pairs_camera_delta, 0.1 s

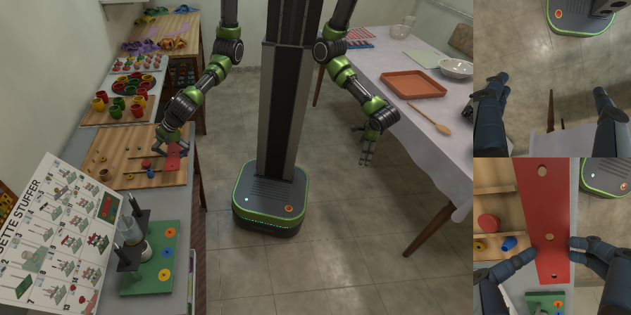R -251 -5 1033, 1 71 70, 99 -8 6, 43, tips 0 -30 129, 12 30 131, -12 30 131. L 552 -30 1132, 2 71 70, 26 -68 68, 126, tips 0 75 145, 12 -74 147, -12 -74 147. Base. Camera 809, -2 -71 -70

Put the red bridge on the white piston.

R: position x=+8 y=+2 z=-72 rotation rx=+0.1 ry=+0.7 rz=+0.3 grip=-15 thumb thumb_x=+0 thumb_y=+13 thumb_z=-6 index index_x=+0 index_y=-10 index_z=-4 middle middle_x=+0 middle_y=-10 middle_z=-4 | L: position x=+0 y=+0 z=+0 rotation rx=+0.0 ry=+0.0 rz=+0.0 | base forward=+0 left=+0 turn_left=+0.0
